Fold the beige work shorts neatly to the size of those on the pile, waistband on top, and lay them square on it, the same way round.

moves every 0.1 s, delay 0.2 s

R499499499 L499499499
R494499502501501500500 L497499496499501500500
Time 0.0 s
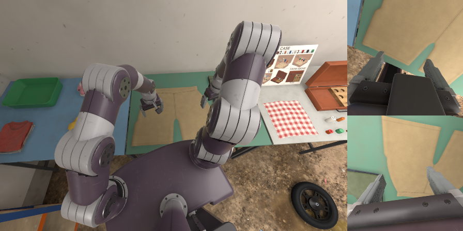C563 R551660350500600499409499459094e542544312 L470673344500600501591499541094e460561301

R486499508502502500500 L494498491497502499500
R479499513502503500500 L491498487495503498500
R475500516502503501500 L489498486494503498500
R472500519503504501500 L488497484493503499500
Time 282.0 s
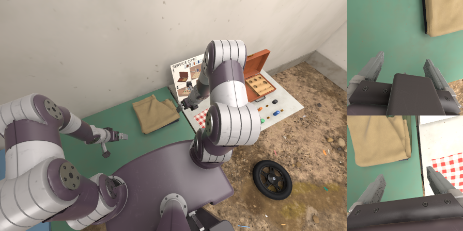C563 R517676351476595518586513549094e532556316 L421687307511596525599486509094e423563279

hold
hold
hold
hold
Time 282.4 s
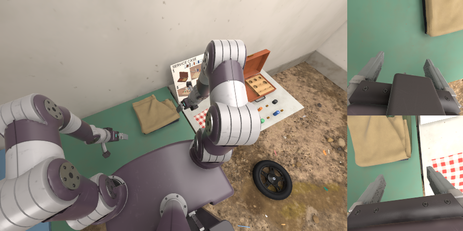C563 R517676351476595518586513549094e532556317 L421687307511596525599486509094e423563279

hold
hold
hold
hold
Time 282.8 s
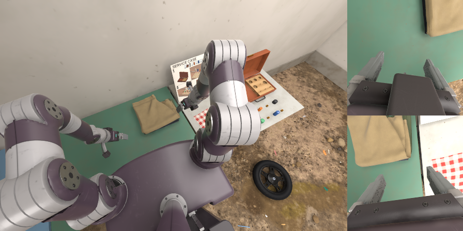C563 R517676351476595518586513549094e532556317 L421687307511596525599486509094e423563279

done
